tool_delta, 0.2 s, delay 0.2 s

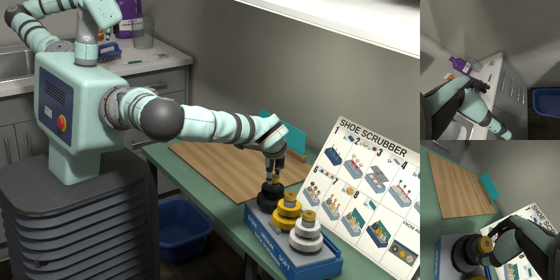R 185 688 1157, 0 100 0, 48 0 88, 25, tips 12 14 105, 13 65 105, 5 37 62. L -369 519 1930, 0 100 0, -19 0 -98, 81, tips 13 10 103, 18 -89 104, 3 -90 105. Base. Camera 862, 1 45 89, 100 -2 0

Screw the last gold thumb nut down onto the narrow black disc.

R503499501500500500492t500505500i500495500m500500500 L499500500500500500500 B500500500
